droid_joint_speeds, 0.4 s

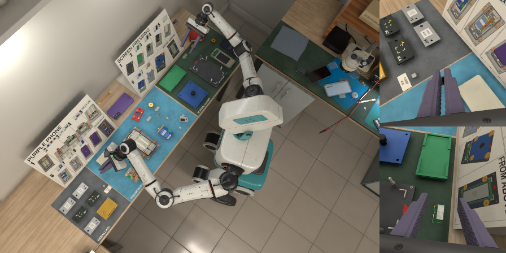R joints 59 65 -26 60 -78 107 -76, 492 -462 869, 20 62 -76, 95 -30 0, 56. L joints 80 36 -69 76 -144 96 79, 670 369 840, 44 49 -75, 75 -67 1, 7. Torso joints 192. Base. Camera 274 526 2499, 3 -31 -95, -94 -32 8

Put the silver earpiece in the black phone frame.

[0.01, 0.01, -0.03, 0.00, 0.02, -0.01, 0.00, 0.57, 0.43, -0.51, -0.61, -0.16, 0.43, 0.36, 0.78, 1.00, -0.001, 0.000, 0.000, 0.000]
